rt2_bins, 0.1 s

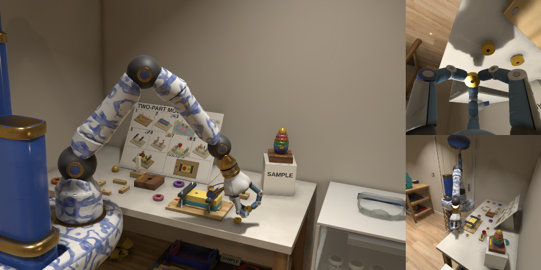R 342 -457 57, 22 -38 -90, 97 8 21, 22, tips 0 -21 132, 16 8 132, -16 9 131. Base. Camera -926 -797 708, 89 36 -29, 39 -92 4

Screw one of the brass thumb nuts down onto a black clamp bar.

0 129 137 131 121 140 157 241 128 128 128 128 128 128 128 128 128 128 128 128
